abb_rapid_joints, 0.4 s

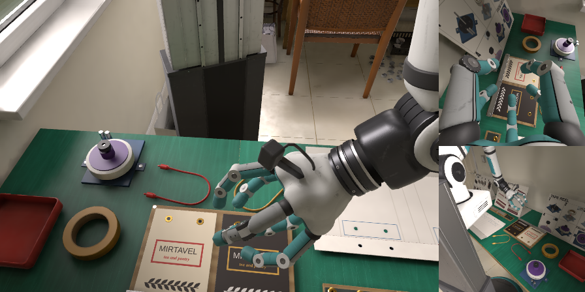R joints -6 56 106 -58 57 -60, 490 -133 230, -18 -74 -65, -51 64 -58, 67, tips 0 -49 147, 37 -12 147, 22 31 147, -22 31 147, -37 -12 147. Torso joints 933. Base. Camera 671 -209 615, -63 18 -76, 31 95 -3
MoveAbsJ [-6.1,55.6,106.5,-58.3,57.1,-59.9], vmax, fine, tool0;
g_MoveTo 66.9;
Set_thumb [0.0,-48.9,147.1];
Set_index [36.6,-11.7,147.1];
Set_middle [22.1,30.6,147.1];
Set_ring [-22.1,30.6,147.1];
Set_little [-36.6,-11.7,147.1];
Set_torso [933.4];
Set_base [0.0,0.0,0.0];

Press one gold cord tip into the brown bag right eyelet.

g_MoveTo 38.8;
Set_thumb [0.0,-30.9,146.9];
Set_index [23.6,-7.4,147.1];
Set_middle [14.0,19.9,147.1];
Set_ring [-14.1,19.9,147.1];
Set_little [-23.6,-7.4,147.1];
